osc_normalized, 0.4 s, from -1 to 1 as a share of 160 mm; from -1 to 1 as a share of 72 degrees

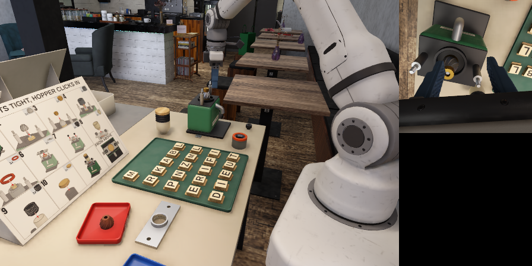R 580 -334 215, 1 -1 -100, -54 84 -1, 58. Base. Camera 107 525 500, 47 -75 -46, -84 -54 2

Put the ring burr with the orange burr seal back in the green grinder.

[-0.310, 0.095, -0.160, 0.001, 0.001, 0.539, -0.38, 0.000, 0.000, 0.000]
